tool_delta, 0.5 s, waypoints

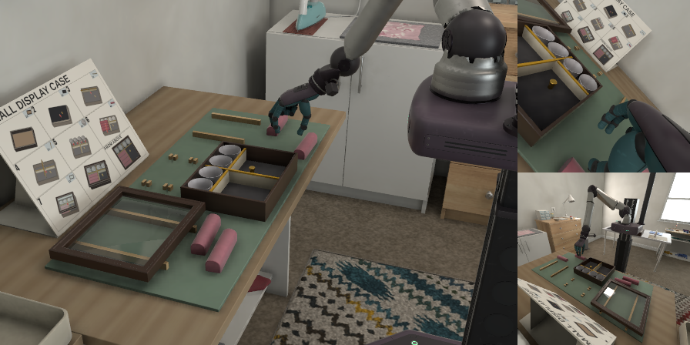R 84 711 1513, -11 99 5, -99 -12 9, 45, tips 15 17 124, 24 76 125, 6 77 125, -10 40 66, -21 39 59. Base. Camera 1599, 0 49 87, 100 0 0

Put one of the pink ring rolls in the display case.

R464453508507501532499t500500500i500500500m500500500r500500499l501500500 B500500500
